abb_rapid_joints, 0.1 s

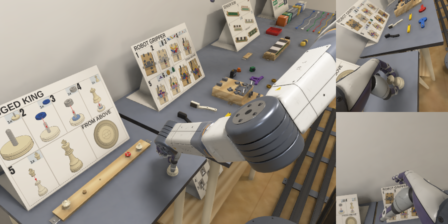R joints 86 44 -78 124 -145 69 -57, 576 -46 493, 39 65 -66, 91 -39 15, 96, tips 15 -12 123, 21 106 124, 4 106 125, -13 107 122, -28 104 102. L joints 29 68 -69 91 103 -26 -57, 431 338 42, -1 0 -100, -58 81 1, 26, tips 15 -26 124, 23 -67 125, 6 -67 125, -10 -41 66, -21 -39 59. Torso joints 905. Camera 81 928 719, 44 -69 -57, -83 -56 3
T_ROB_R: MoveAbsJ [86.2,44.2,-78.2,124.0,-145.1,69.3,-56.6], vmax, fine, tool0;
T_ROB_R: g_MoveTo 96.0;
T_ROB_R: Set_thumb [14.9,-12.0,123.1];
T_ROB_R: Set_index [21.1,105.6,124.2];
T_ROB_R: Set_middle [3.9,106.3,125.3];
T_ROB_R: Set_ring [-12.6,106.7,121.6];
T_ROB_R: Set_little [-28.1,104.4,102.2];
T_ROB_L: MoveAbsJ [29.2,67.6,-69.5,91.0,103.2,-26.5,-57.2], vmax, fine, tool0;
T_ROB_L: g_MoveTo 25.8;
T_ROB_L: Set_thumb [14.7,-26.4,124.3];
T_ROB_L: Set_index [23.3,-67.2,125.2];
T_ROB_L: Set_middle [6.2,-67.2,125.0];
T_ROB_L: Set_ring [-9.7,-40.5,66.0];
T_ROB_L: Set_little [-21.1,-39.3,59.5];
Set_torso [904.6];

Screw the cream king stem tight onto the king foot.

T_ROB_R: MoveAbsJ [86.2,44.2,-78.2,124.1,-145.1,69.4,-56.5], vmax, fine, tool0;
T_ROB_L: MoveAbsJ [30.4,69.6,-74.1,95.7,82.5,-17.5,-26.2], vmax, fine, tool0;
T_ROB_L: g_MoveTo 25.6;
T_ROB_L: Set_thumb [14.8,-26.1,124.7];
T_ROB_L: Set_index [23.3,-67.1,125.9];
T_ROB_L: Set_middle [6.2,-67.4,125.1];
T_ROB_L: Set_ring [-9.8,-40.6,65.3];
T_ROB_L: Set_little [-20.7,-39.4,59.8];
